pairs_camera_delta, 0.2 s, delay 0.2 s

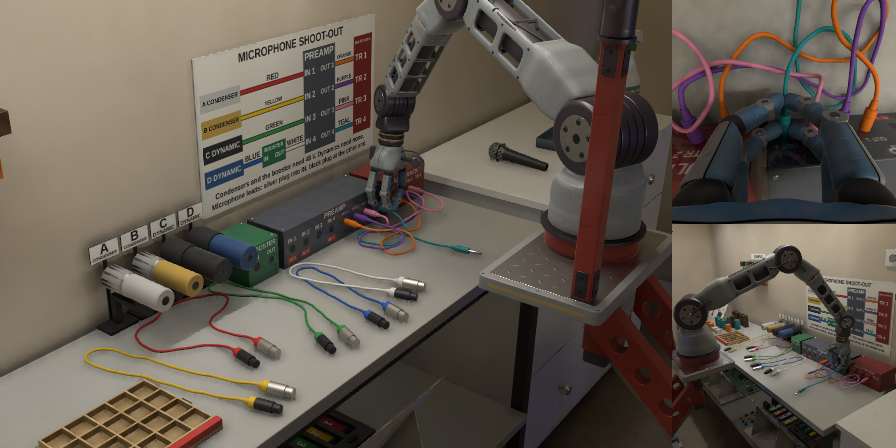R 118 -45 2087, -6 94 33, -60 23 -77, 0, tips 19 -6 148, 18 7 148, -18 11 145, -18 -11 145. Base. Camera 866, 0 -91 -41

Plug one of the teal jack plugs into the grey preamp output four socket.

position x=+3 y=+1 z=-2 rotation rx=+0.4 ry=-0.1 rz=+0.3 thumb thumb_x=+0 thumb_y=+9 thumb_z=-4 index index_x=+0 index_y=-12 index_z=-5 middle middle_x=+0 middle_y=-6 middle_z=-1 ring ring_x=+0 ring_y=+5 ring_z=-2 | base forward=+0 left=+0 turn_left=+0.0
